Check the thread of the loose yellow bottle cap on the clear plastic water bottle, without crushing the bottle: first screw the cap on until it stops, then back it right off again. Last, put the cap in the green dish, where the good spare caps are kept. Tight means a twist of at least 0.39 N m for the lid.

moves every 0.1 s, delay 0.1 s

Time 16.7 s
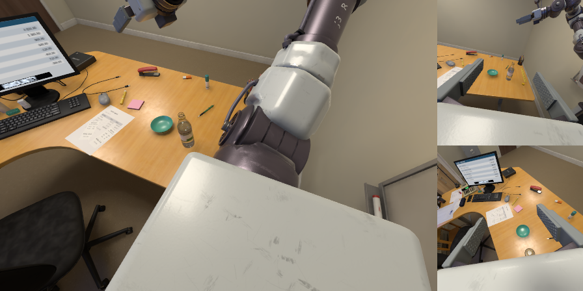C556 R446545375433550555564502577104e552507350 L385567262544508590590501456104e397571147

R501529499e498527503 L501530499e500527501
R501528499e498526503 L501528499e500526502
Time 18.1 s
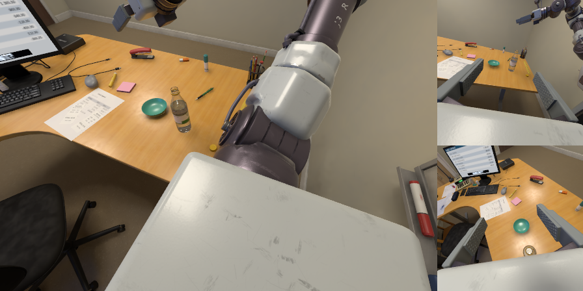C556 R446544375433550555564502577104e553507349 L385566262544507590590501456104e397570147

hold
hold
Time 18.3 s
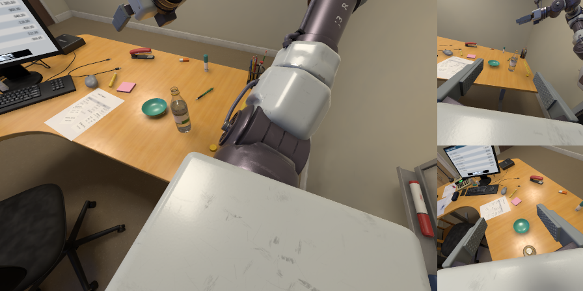C556 R446544375433550555564502577104e553507350 L385566262544507590590501456104e397571147

R504509498497501498460
R507519497494502495460
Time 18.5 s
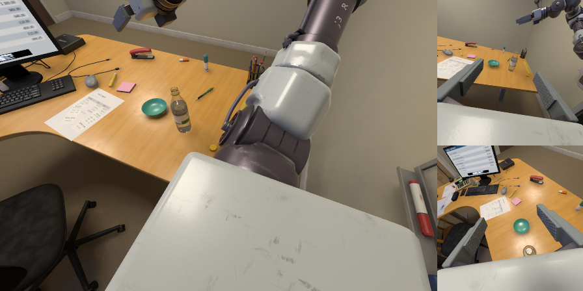C556 R446545375433550555564502577104e553507350 L385567262544508590590501456104e397571147

R512534495490503490460
R516547494487505486465
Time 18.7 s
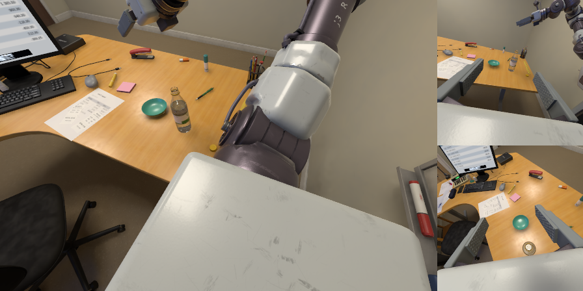C556 R448549374436555553566504575093e552507350 L385567262544507590590501456104e397571147

R520560492483506482500
R522566491481508480500
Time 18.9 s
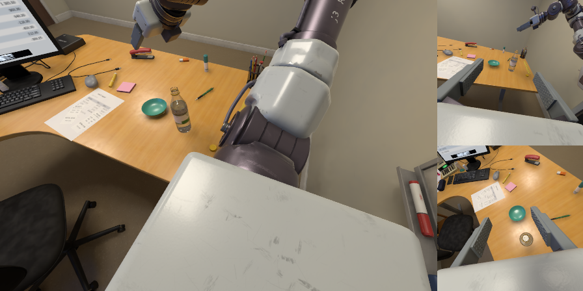C556 R451559373444566550569504573075e550505350 L385567262544508590590501456104e397571147

R522563491482508480500
R520553491485507483500
